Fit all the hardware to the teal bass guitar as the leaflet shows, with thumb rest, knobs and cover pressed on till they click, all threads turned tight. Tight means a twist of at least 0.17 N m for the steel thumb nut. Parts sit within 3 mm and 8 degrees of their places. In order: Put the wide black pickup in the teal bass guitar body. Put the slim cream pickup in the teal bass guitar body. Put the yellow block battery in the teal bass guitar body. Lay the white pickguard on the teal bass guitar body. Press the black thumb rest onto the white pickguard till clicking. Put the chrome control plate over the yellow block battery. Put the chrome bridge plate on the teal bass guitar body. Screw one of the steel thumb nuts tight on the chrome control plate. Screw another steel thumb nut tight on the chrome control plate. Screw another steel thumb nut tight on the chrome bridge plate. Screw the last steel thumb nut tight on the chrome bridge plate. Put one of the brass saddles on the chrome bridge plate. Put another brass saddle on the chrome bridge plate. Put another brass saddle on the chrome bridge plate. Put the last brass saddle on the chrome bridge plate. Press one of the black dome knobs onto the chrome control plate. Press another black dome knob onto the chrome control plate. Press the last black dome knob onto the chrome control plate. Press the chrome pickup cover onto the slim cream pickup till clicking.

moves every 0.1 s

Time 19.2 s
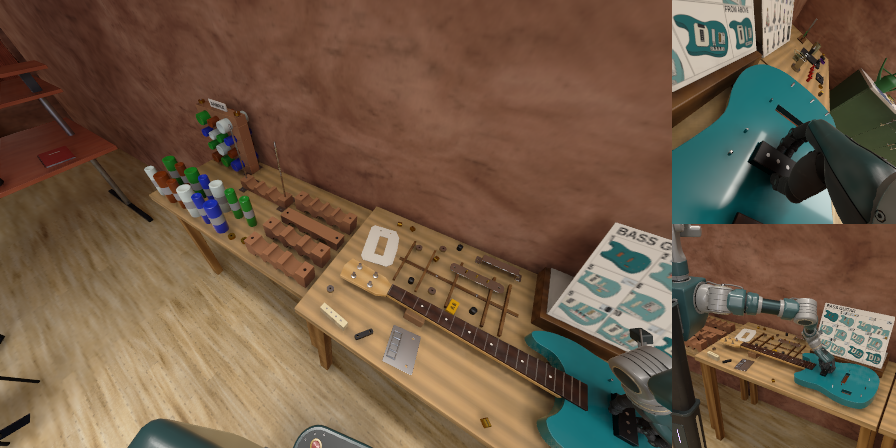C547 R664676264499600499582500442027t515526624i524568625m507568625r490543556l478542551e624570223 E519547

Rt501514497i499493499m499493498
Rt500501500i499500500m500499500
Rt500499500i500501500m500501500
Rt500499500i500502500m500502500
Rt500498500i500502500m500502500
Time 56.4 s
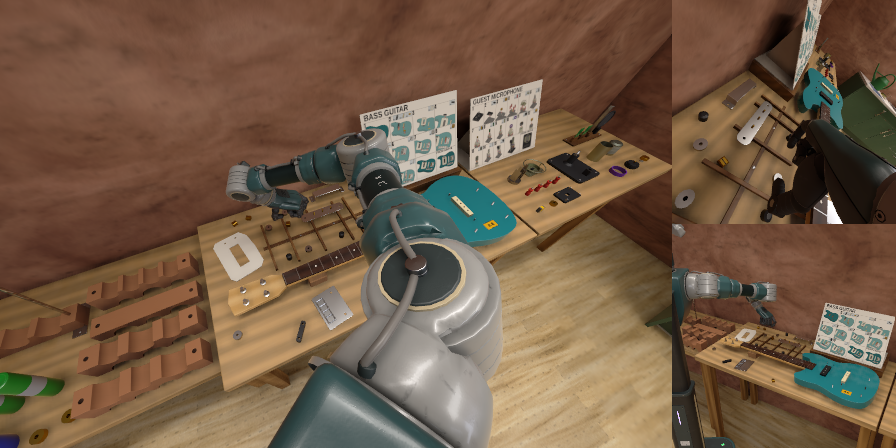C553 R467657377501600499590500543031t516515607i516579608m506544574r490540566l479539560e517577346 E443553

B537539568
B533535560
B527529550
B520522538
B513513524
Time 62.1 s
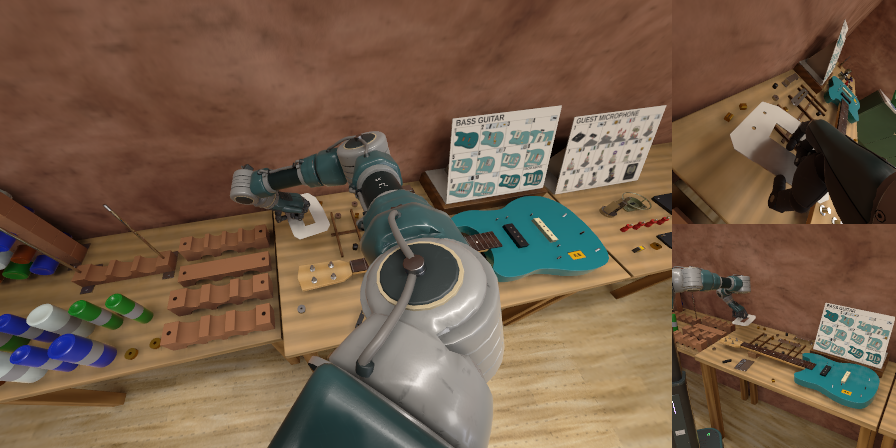C553 R469660377500600500591500542024t517520607i516574608m506544566r490542559l478540553e517579346 E443553

R500487499
Rt500512497i502488496m500501498r499501498l500501499
hold
R501499498
R501499498
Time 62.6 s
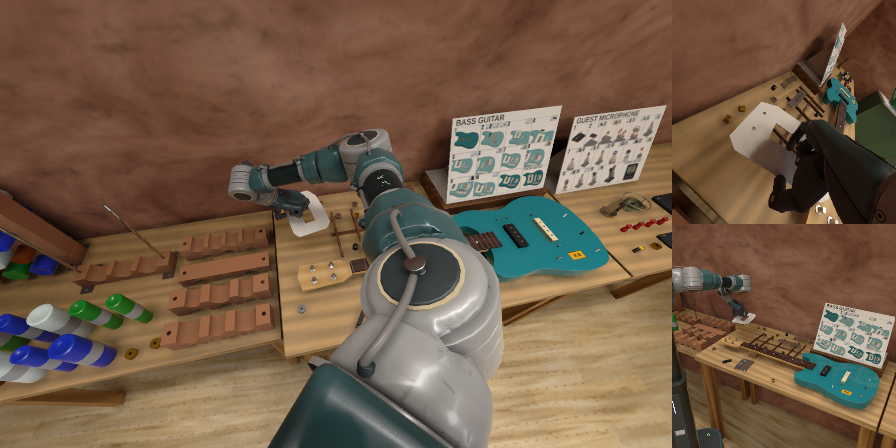C553 R469657377501600500591500542025t516520607i516574608m506545564r490543557l478541552e518577347 E443553

Rt501512496i502487495m500500499r500500499l500500499 B500500499
B497498493
B491496480
B483493464
B477490451
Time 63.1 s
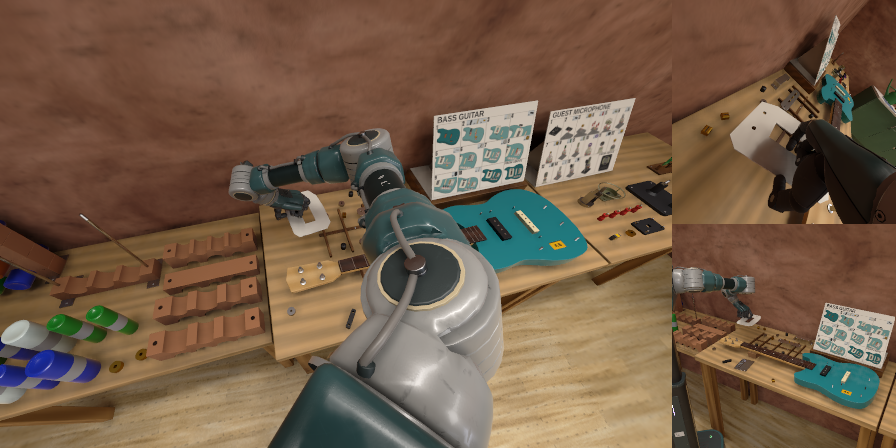C553 R470657377501600500591499541025t517520607i516574608m506545563r490543556l478541551e516577347 E443553

B472487440
B468486433
B466486428
B465486427
B466487428
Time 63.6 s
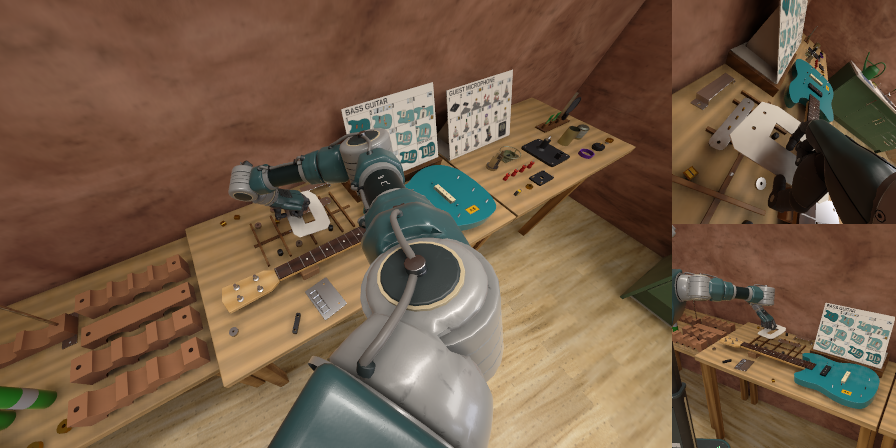C553 R469657377501600500591500542025t517520607i516574608m506545563r490543556l478541551e513577347 E443553

B468488432
B472489439
B477490450
B483492462
B489495476
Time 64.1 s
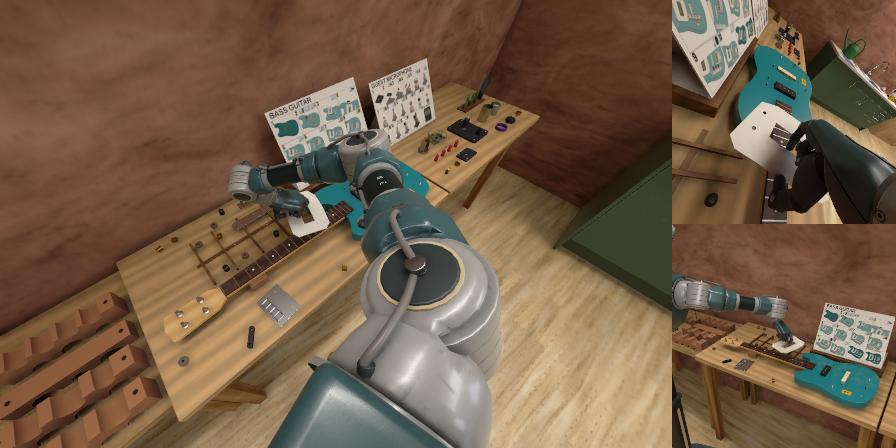C553 R468657377500600500591500542025t517520607i516574608m506545563r490543556l478541551e515578347 E443553

hold
hold
hold
hold
hold
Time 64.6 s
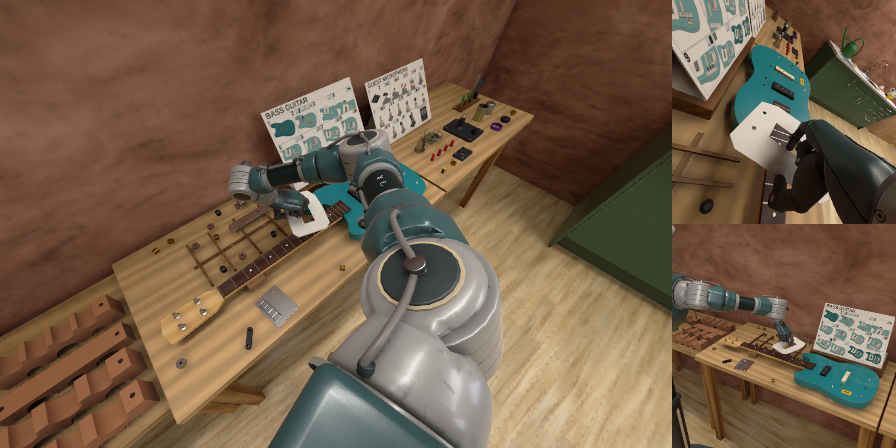C553 R469657377501600500591499542025t517520607i516574608m506545563r490543556l478541551e518577347 E443553

hold
hold
hold
hold
R508499504500499500500
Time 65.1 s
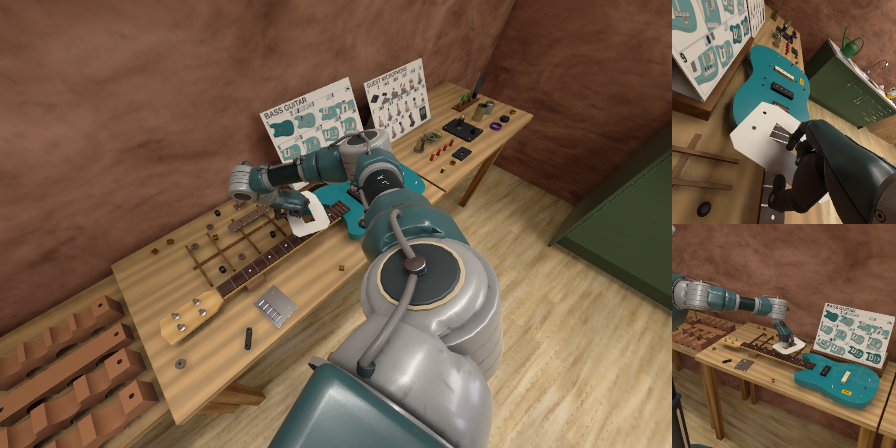C553 R469657377501600500591500542025t517520607i516574608m506545563r490543556l478541551e518577347 E443553

R518499512500497501500t499512497
R532502521499495502500
R542505528498493503500
R548508533498491504500
R550510534499491504500
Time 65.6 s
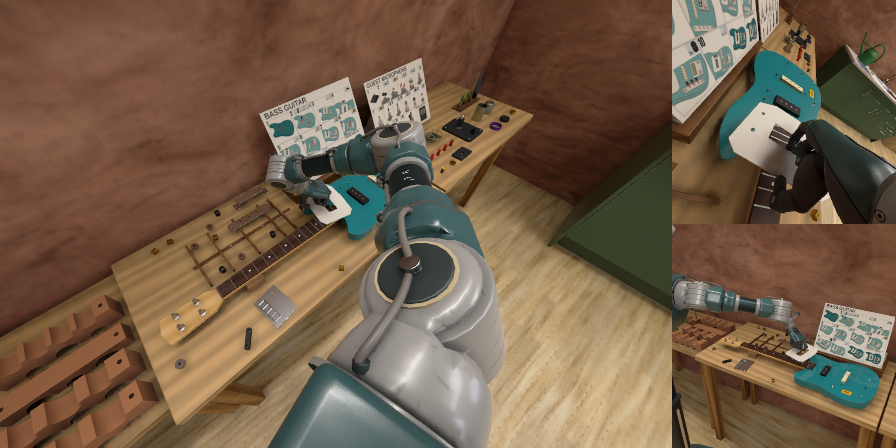C553 R488660392496600496585505552025t515520607i517574608m506545563r490543556l478541551e533574347 E443553

R550512535499491503500
R550513535498491503500e521492498
R548512533498491503500
R543511530499492503500
R532511521499494502500
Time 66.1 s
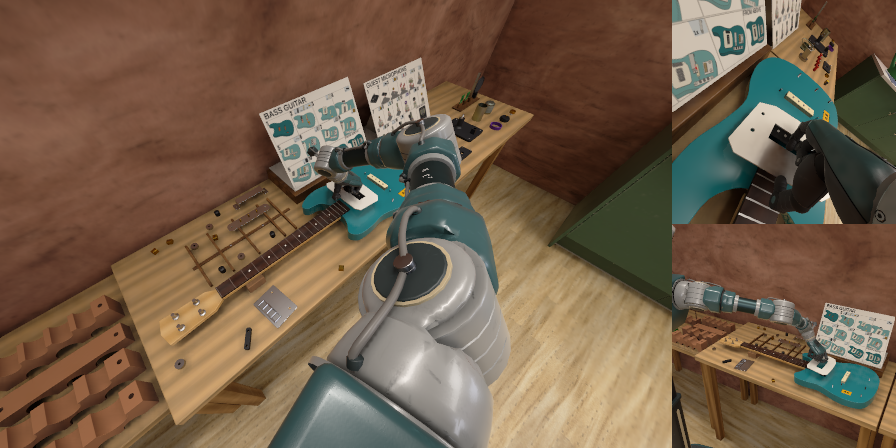C553 R511667408492599492576512564025t515520607i517574608m506545563r490543556l478541551e545570345 E443553

R520509512500497501500
R508505504
R502501500
hold
hold
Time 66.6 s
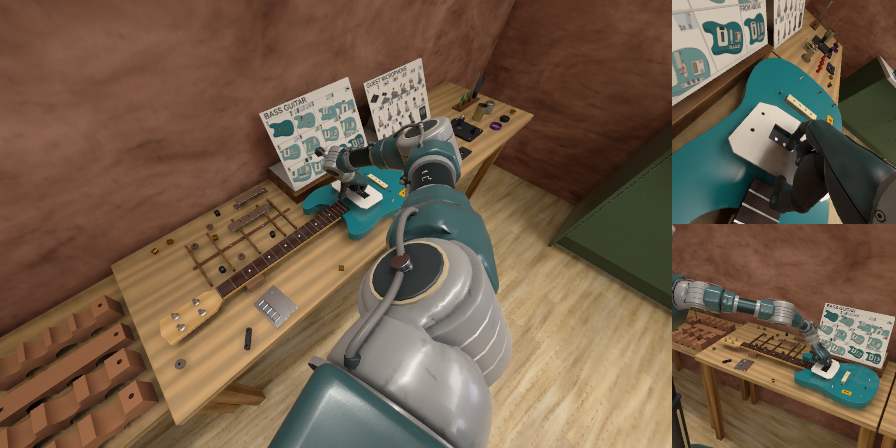C553 R516670412491599491574513566025t515520607i517574608m506545563r490543556l478541551e545571345 E443553

R500502498503501500500
R499505497505501500500
R498506497
R499505498501501500500
R500506498
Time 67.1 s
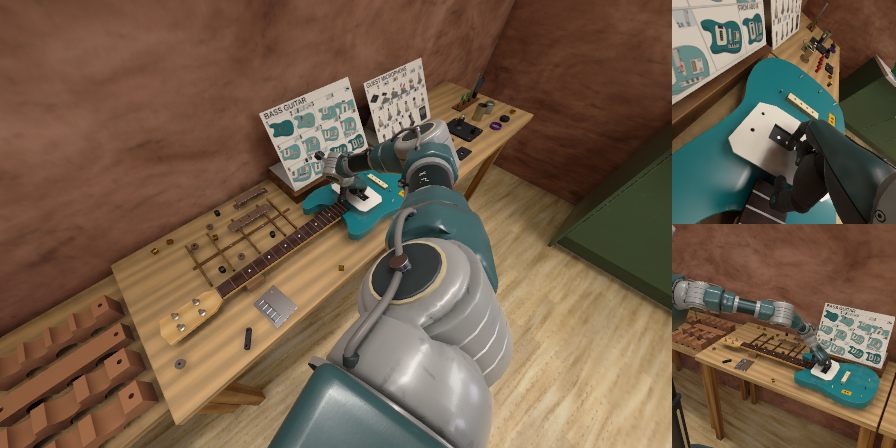C553 R515673412491599495575510565025t515520607i517574608m506545563r490543556l478541551e544573345 E443553

R500506498t502512496
R501504498
hold
R501499499
hold
Rt501510497i501491496
Rt500503499i500497499
Rt500499500i500501500
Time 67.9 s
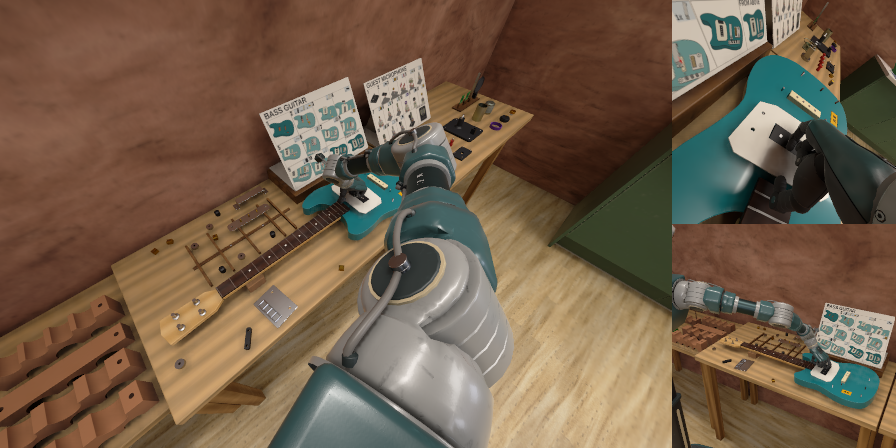C553 R515675412491599495575510565025t515519607i517574608m506545563r490543556l478541551e543574345 E443553

Rt500498500
Rt499498500i500503500
Rt500496500i499505500m500499502r500499502l500500501
hold
Ri499504500
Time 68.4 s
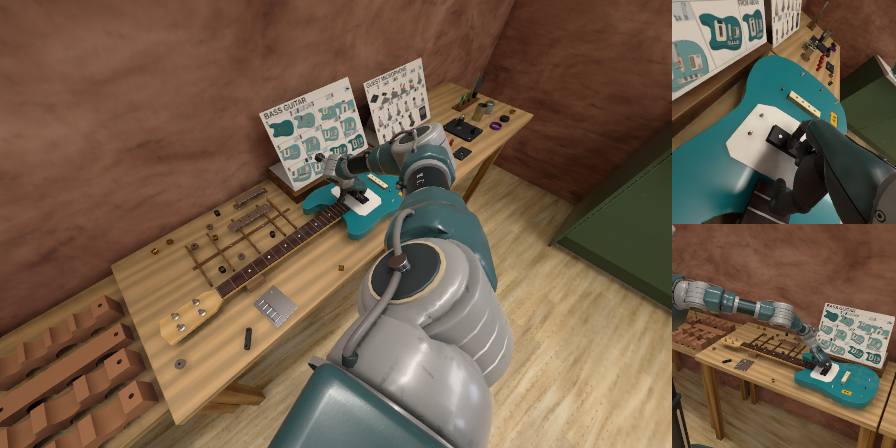C553 R515674412491599496575510565030t515516607i516578608m506544565r490542557l478541552e543574345 E443553

R500498498
R500491498i500502501l501499501
R500483498i500500501m500500501r500500501
R500478498i500499500m500500505r500500502l501498503
R500479499m500500506l501498503
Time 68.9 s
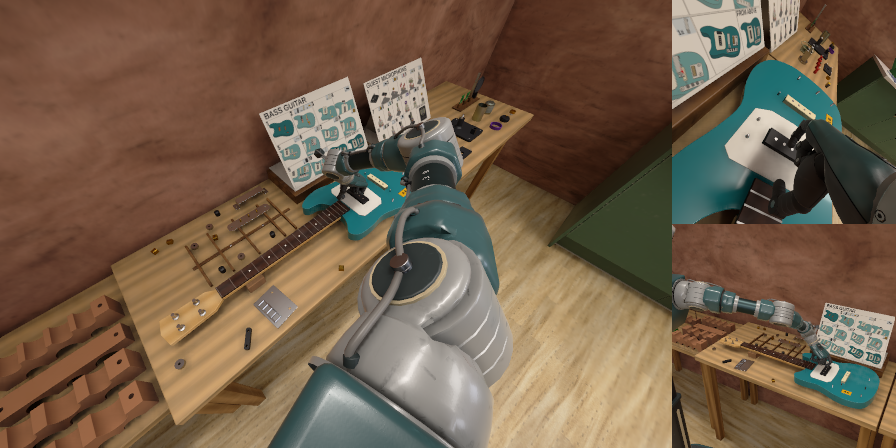C553 R515670411491599496575510565032t515515607i516580609m506544566r490542559l478540553e546571345 E443553

R500487499m500500506r500500502l501498503
Rt501500500i500499500m500500504r500500502l501499503
Rm500500503r500500502
Rr500500502
Rl500500501
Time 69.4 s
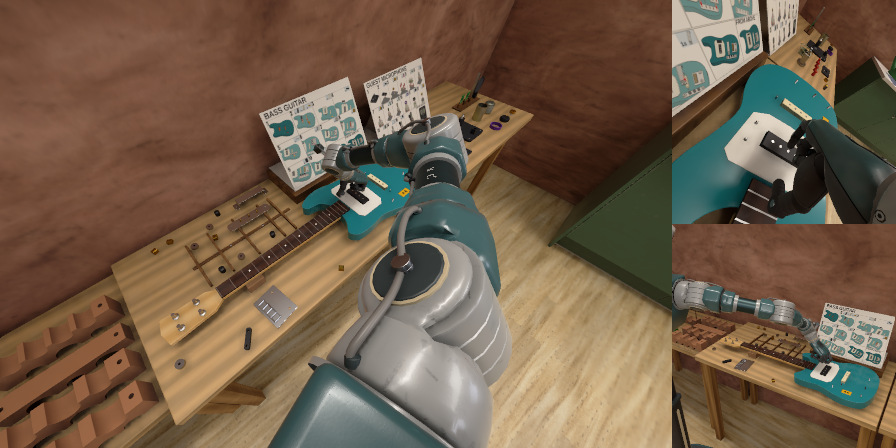C553 R515666412491599495575510565031t516515607i516578608m506544574r490541563l479538558e547569345 E443553

Rt501499504i500503505m500500504r500499501
Rt503492512i502512514m499504523r500499501l500501501
Rt500483515i504521515m498527543r500500502
Rt498477511i506520509m499552544r500500502l500501501
Rt499483504i506513502m501555526
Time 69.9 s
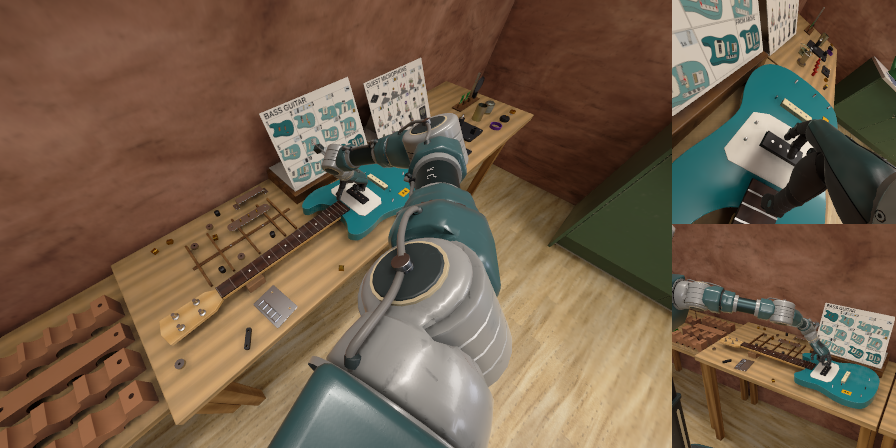C553 R515666412491599496575510565082t516494624i520602624m504580623r490541565l478539559e547569345 E443553

Rt499490500m502537507r500499501
Rt499496499i502502500m501516500
hold
hold
R497495493500496500500t500506501i500495501m500499499
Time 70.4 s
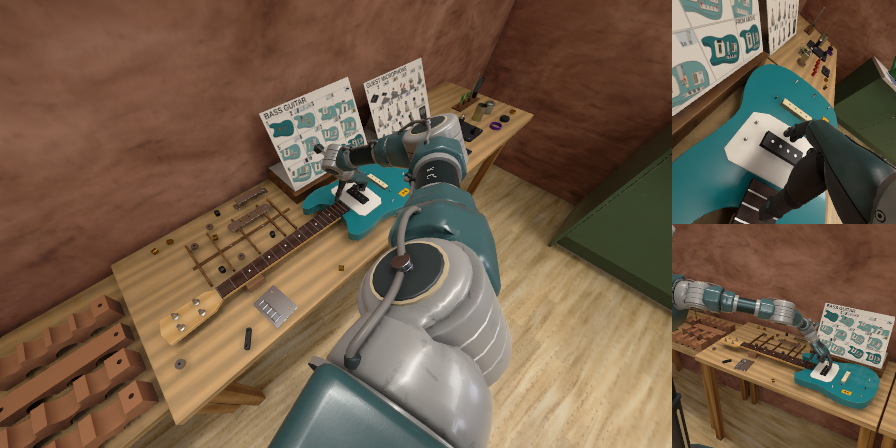C553 R515666412491599496575510565096t515488623i523606624m506606626r490540566l478539559e547569345 E443553

R493493485500492500500t500512502i500489502m500493500
R485494473501485499500t500516501i500485501m500488500
R477498461501478499500t500513500i500488500m500487500
R472499454500473499500t500510500i500490500m500488500
R471500453500472499500t500511500i500489500m500488500
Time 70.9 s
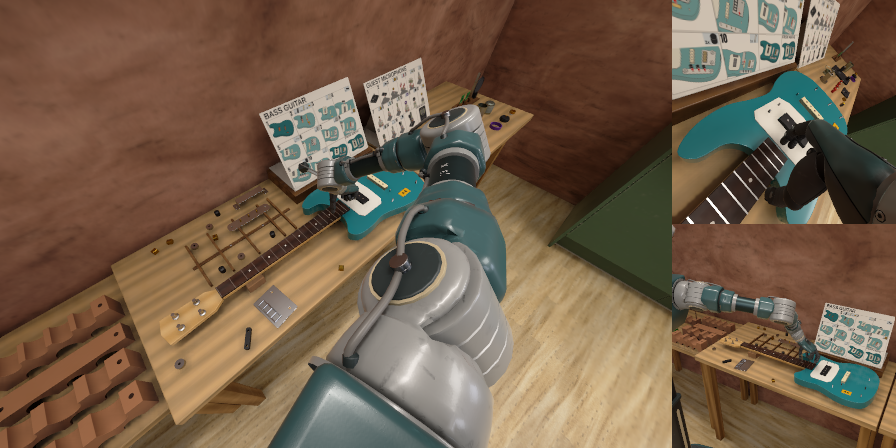C553 R504664394494600494547508588065t515508624i523587626m506589625r490540566l478539559e554565343 E443553

R471500453500472499500t500514500i500489500m501488500
R472500453501473500500t500513500i500490500m501488500
R472500453501473500500t500510500i500488500m500488500
R472500453500473500500t500503500i500494500m500489500
R471500453500472500500t500502500i500494500m500495500e495500502
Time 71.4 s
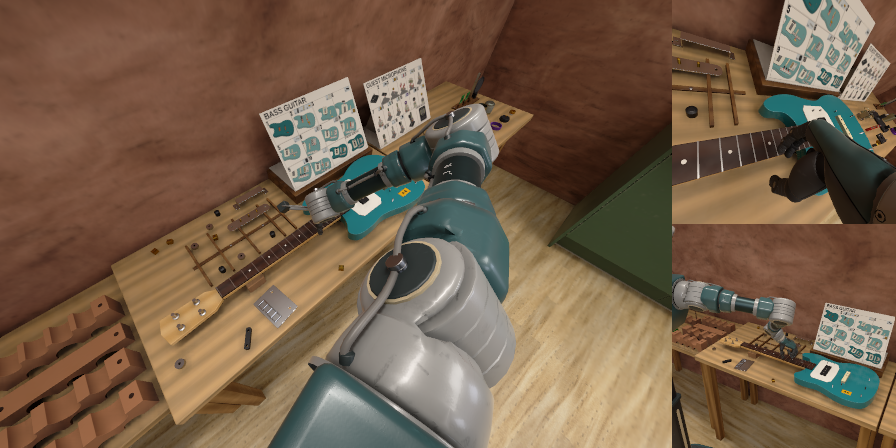C553 R491664372499600493503507600034t515523625i523571626m506572625r490540566l478539559e556564343 E443553

R471500453501472500500t500499500m500500499e494502502
R471499453501473500500t500506499i500495499m500498499r500500499
R472500452501473500500t500502500i500499500m500498501r500500501
R471499454501472500500t500505499i500498499m500498500r500501500
R472500453501472500500t500499500i500502500r500500501
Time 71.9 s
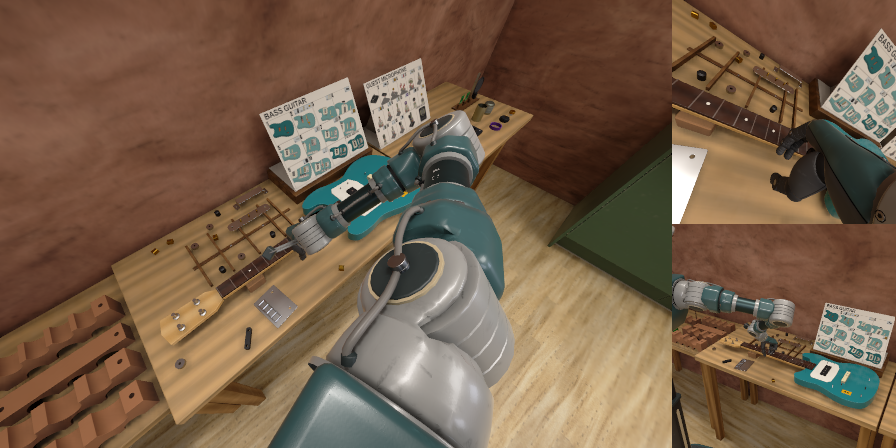C553 R474664346503600495448505586026t515526624i523566625m506568625r490540566l478539559e552568344 E443553

R472500453501473501500
R472500453500473501500t500499500
R472501453500473501500e481510504
R472503453501472501500
R471505454501472501500
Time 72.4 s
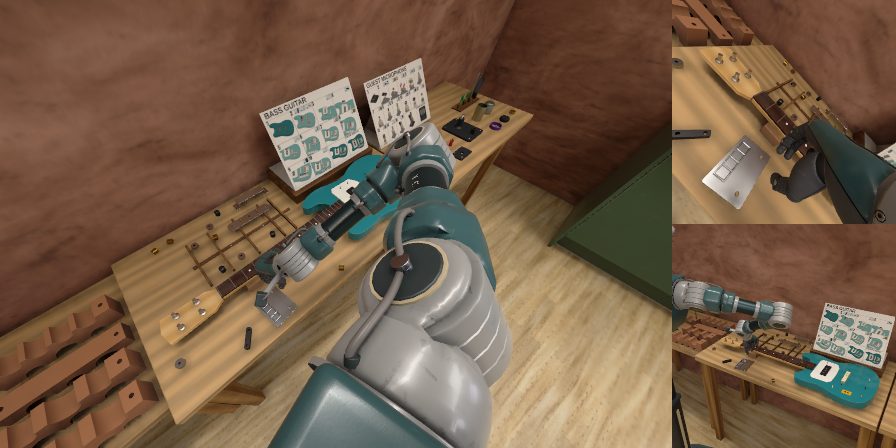C553 R458665321503600498413504549028t515526624i523569625m506568625r490540566l478539559e542575345 E443553

R472507453500473501500
R472510453500473501500
R472514454500473501500e465516499
R474520456500474502500e462516496
R477524461500477502500
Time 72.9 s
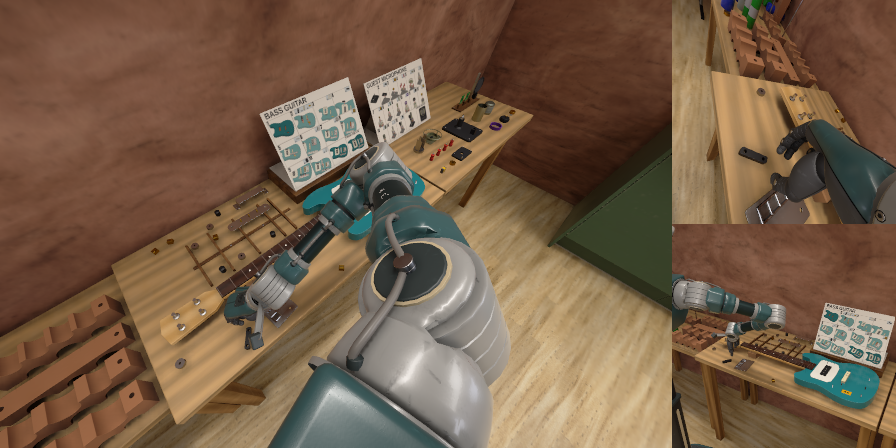C553 R444674297502600499400502502028t515526624i523569625m506568625r490540566l478539559e525584345 E443553

R486524473500485501500
R494521486500493500500
R499513495
hold
R500499499500500501500
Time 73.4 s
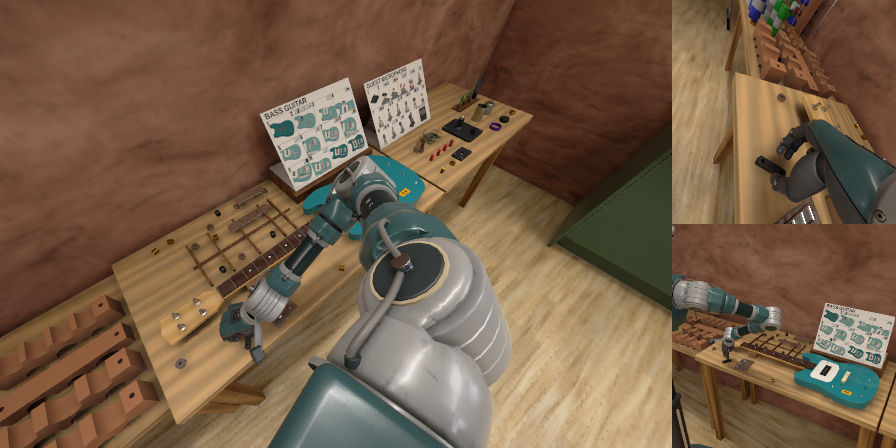C553 R441681292501600499400501491028t515526624i523569625m506568625r490540566l478539559e517590342 E443553

R500499499
hold
hold
hold
R500500500
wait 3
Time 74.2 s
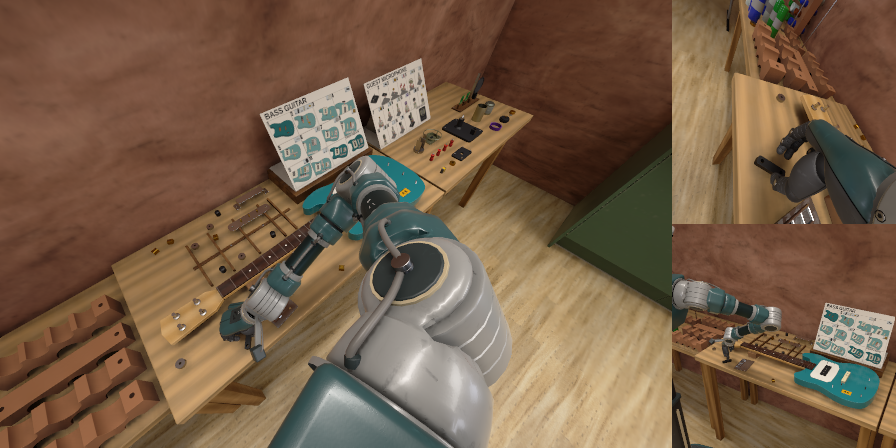C553 R441681293501600499400501491028t515526624i523569625m506568625r490540566l478539559e517590342 E443553

R501507498
R502514496t500501500i500498500m500499500
R502515496t500504500i500496500m500496500
R501510498i500496500m500496501
R500505499i500495500m500496501
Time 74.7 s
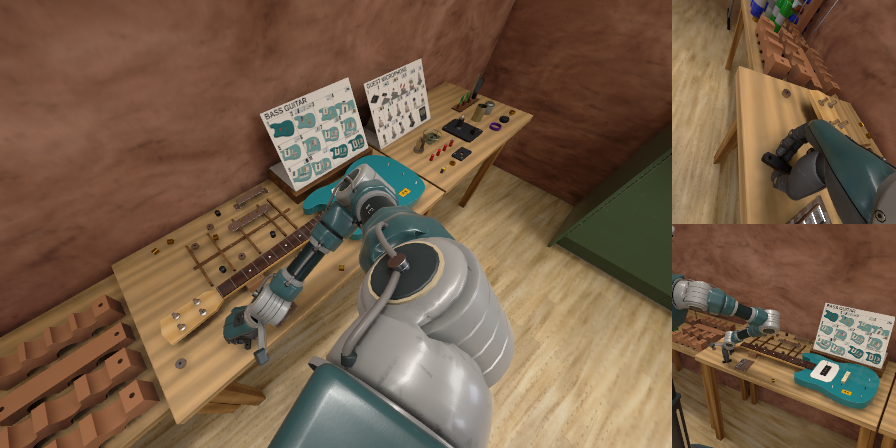C553 R441687292501600499400501491022t515529624i523565625m506565625r490540566l478539559e517594340 E443553

Rt500503500i500495500m500496500
R500500499i500495500m500495500
Rt500503501i500495500m500495500
Rt500503500i500495500m500495500
Rt500504500m500496500
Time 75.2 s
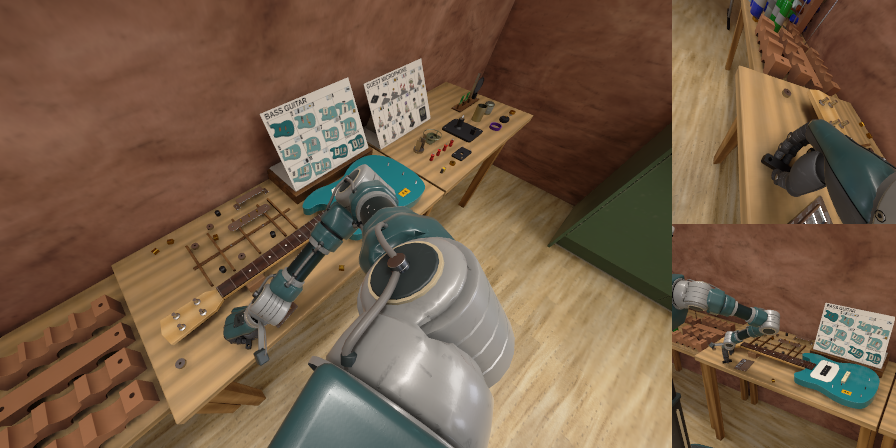C553 R441687292501600499400501491012t515532625i524558626m506558626r490540566l478539559e517594340 E443553

R501498499t500507498i500497499m500497498r500500499
R500492499t501515495i499494497m499494496r500500497l501500497
R500484499t502522492i498491496m499491495
R499473501500501500500t502520492r500500497e501483509
R499464504500503500500t502520493i498489496m500490496r500500497l501500498e503477512
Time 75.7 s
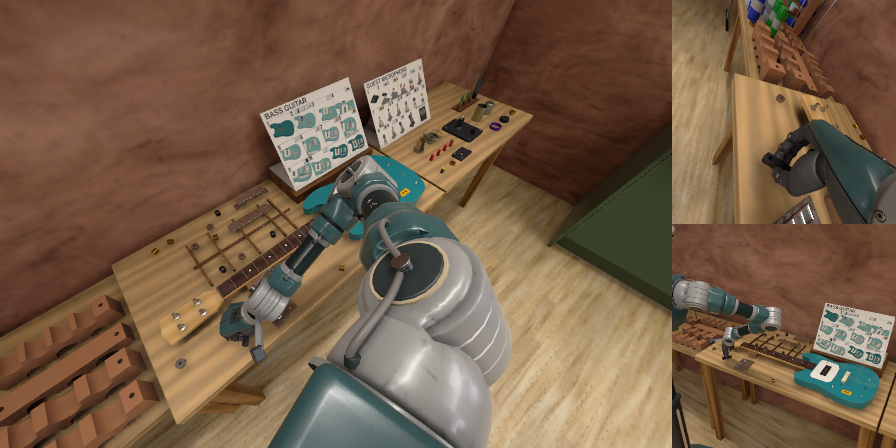C553 R441678293501600499400501492009t516534624i523558625m506558625r490540563l479539557e518590342 E443553

R497454513500507500500r500500497l501500498
R496448522500512500500r500500497l500500498
R494455533500518500500r500500497l500500498
R494469539500522499500
R494484535500520499500r500501497l500501498
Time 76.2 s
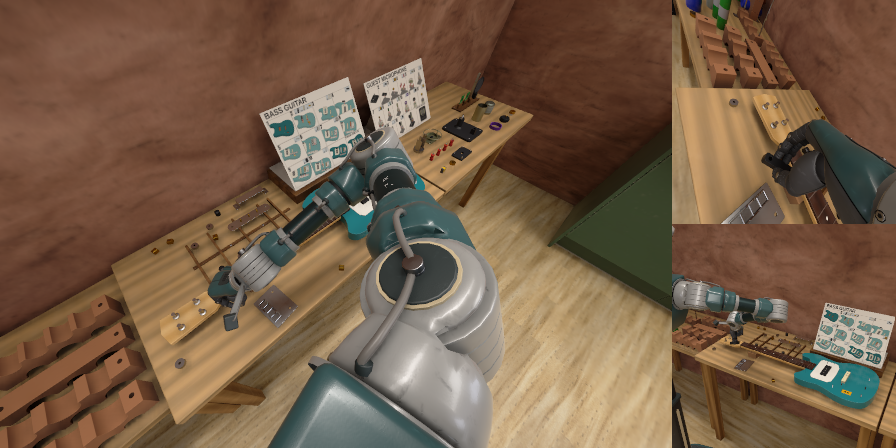C553 R439658307501600499402501518009t516534624i524557625m507558625r490540559l479539554e524578347 E443553

R495494525500514500500
R497499513501508500500
R500500504r499501499l500501499
hold
hold
R500500498r500502499l500501499
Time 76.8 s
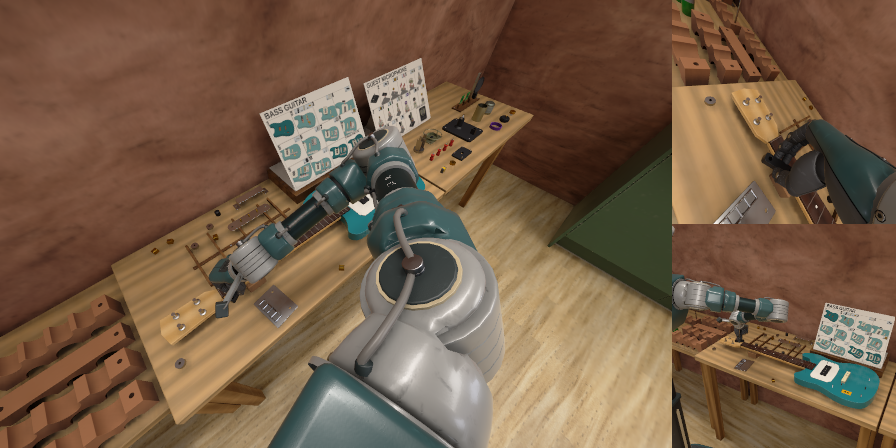C553 R437656314501600499405501531009t516534624i524557625m507558625r490541557l478541551e525577347 E443553

Re498496501
hold
hold
B501498498
B505494494
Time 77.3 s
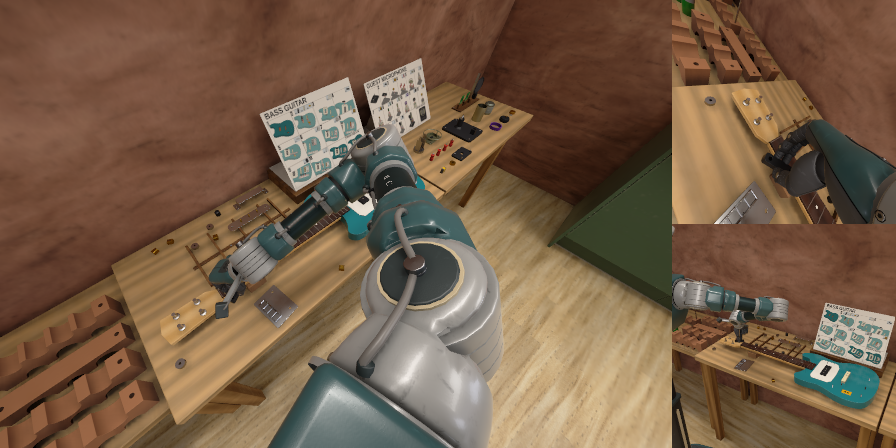C553 R437657314501600499405501531009t516534624i524557625m507558625r490543556l478542551e525576348 E443553

B510487487
B515479479
B520472472
B524466466
B527461461
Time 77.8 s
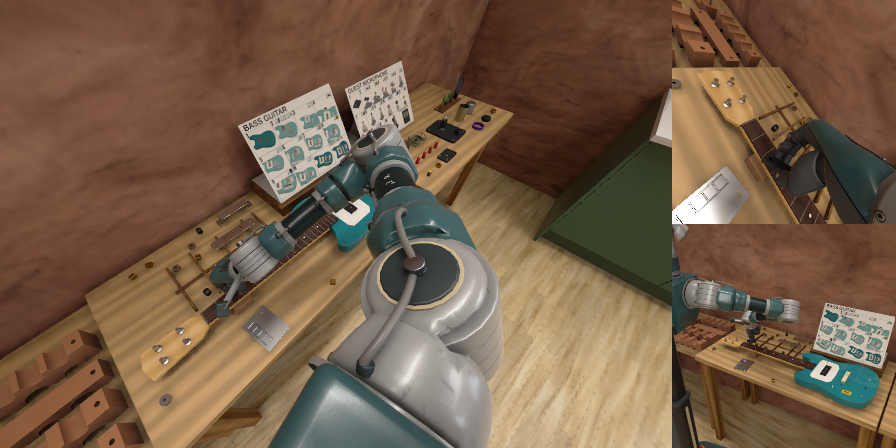C553 R437657315501600499405501531009t516534624i524557625m507558625r490543556l478542551e525576348 E443553

B530456457
B532453454
B533451452
B534449450
B535449449
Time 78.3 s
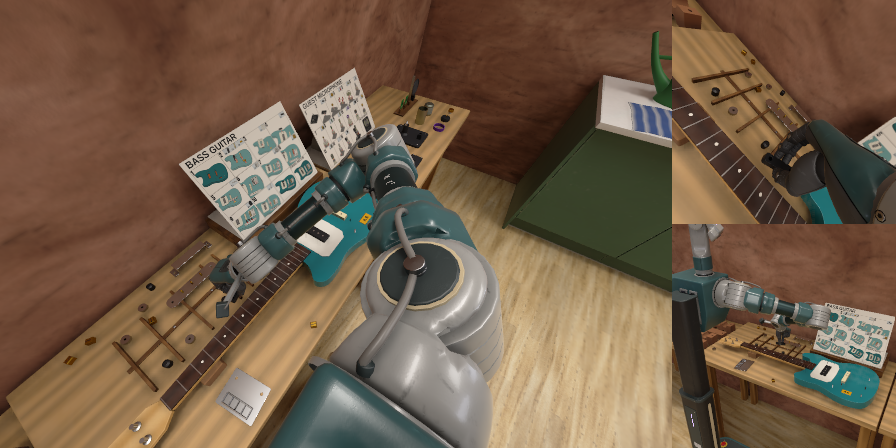C553 R438657314501600499405501531009t516534624i524557625m507558625r490543556l478542551e525576348 E443553

B534449449
B533451451
B531453454
B529458458
B526462462
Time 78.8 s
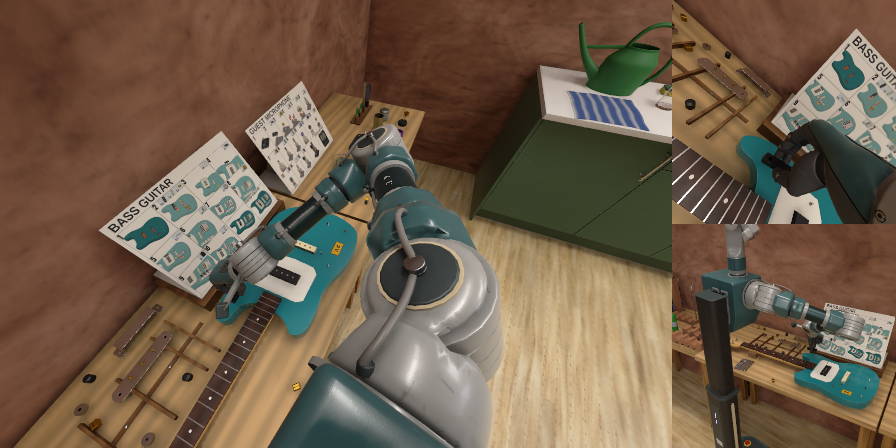C553 R438657313501600499405501531009t516534624i524557625m507558625r490543556l478542551e527576349 E443553

B523468468
B519474474
B514480480
B509487487
B504494494
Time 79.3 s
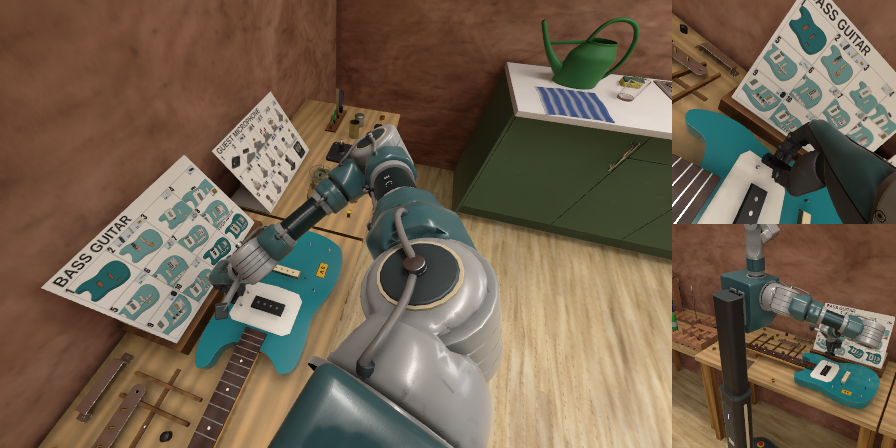C553 R437657313501600499405501531009t516534624i524557625m507558625r490543556l478542551e525576347 E443553

hold
hold
hold
hold
hold
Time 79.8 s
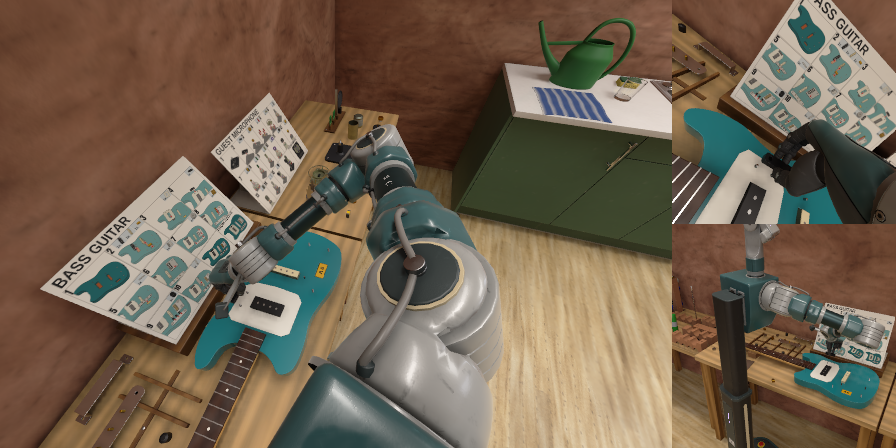C553 R437657314501600499405501531009t516534624i524557625m507558625r490543556l478542551e525576348 E443553

hold
hold
Rt503520492m498490495
hold
R500500499
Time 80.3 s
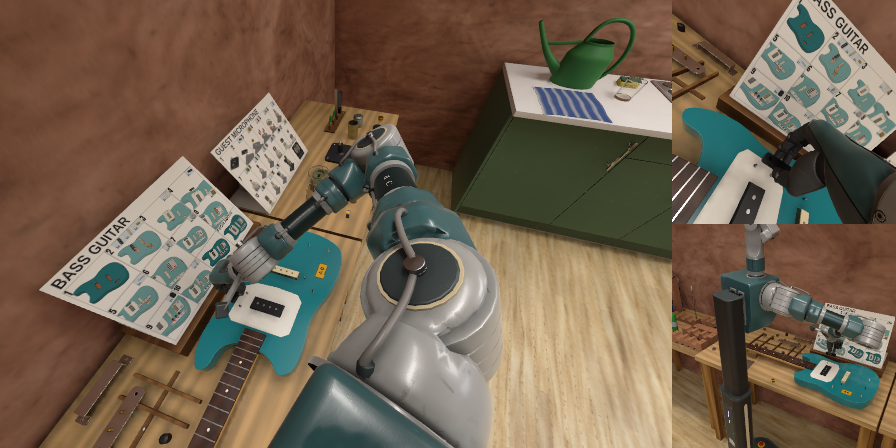C553 R437657314501600499405501531009t516534624i524558625m506557625r490543556l478542551e525576348 E443553

R499507501
R498516503
R498522503500499501500
R499523501
R500516499
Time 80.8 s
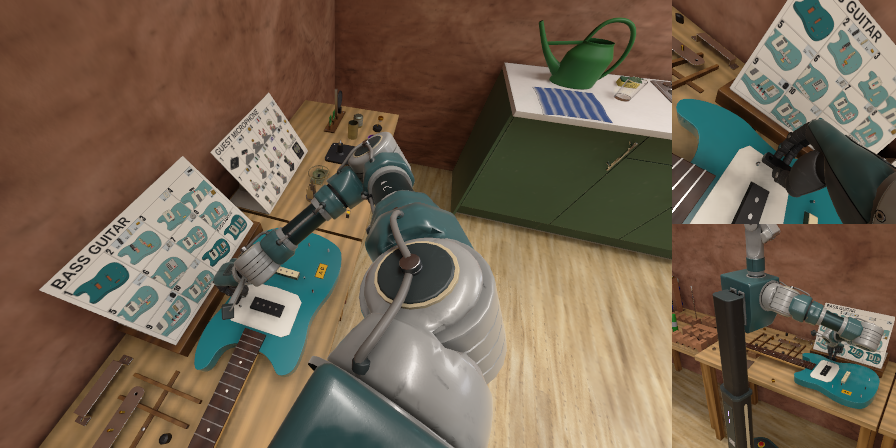C553 R436664315500600499405501530009t516534624i524558625m506557625r490543556l478542551e524580346 E443553

hold
R500500499
hold
R501500499
R500503499500498502500
R500507498499496504500
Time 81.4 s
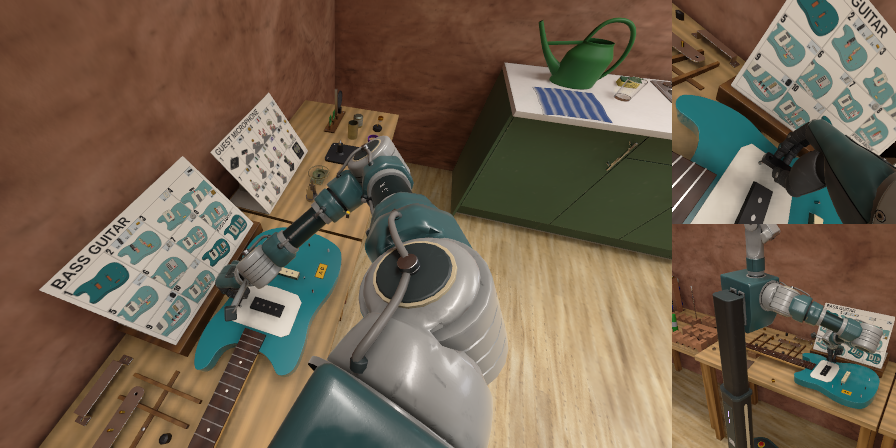C553 R436667315500600499405500530009t516534624i524558625m506557625r490543556l478542551e524582346 E443553

R501508498499497504500
R501507499
R500508499t501520493m500491496
R500509498
R501507499
